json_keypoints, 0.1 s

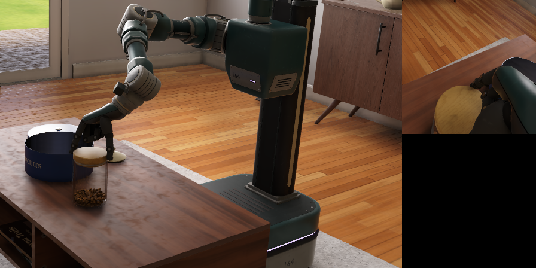R 677 61 563, 27 18 -95, 53 -85 -1, 63, tips 16 -6 125, 16 100 125, 6 45 63, -10 43 56, -21 42 51. Camera 1534 1458 1182, -62 -71 -32, -77 64 7
{"arm": {"points": [645.4, 39.3, 676.5, 655.1, 96.0, 563.2, 699.5, 25.4, 562.4], "thumb": [16.2, -5.7, 124.5], "index": [16.1, 100.1, 125.5], "middle": [6.0, 45.4, 62.7], "ring": [-9.9, 42.8, 56.3], "little": [-21.5, 41.7, 51.1]}}

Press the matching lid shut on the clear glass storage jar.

{"arm": {"points": [645.4, 39.2, 676.6, 653.4, 98.8, 563.4, 701.3, 22.6, 562.5], "thumb": [16.2, -11.0, 123.6], "index": [15.6, 106.4, 123.4], "middle": [6.0, 43.2, 70.0], "ring": [-9.9, 41.1, 62.0], "little": [-21.0, 39.0, 55.3]}}
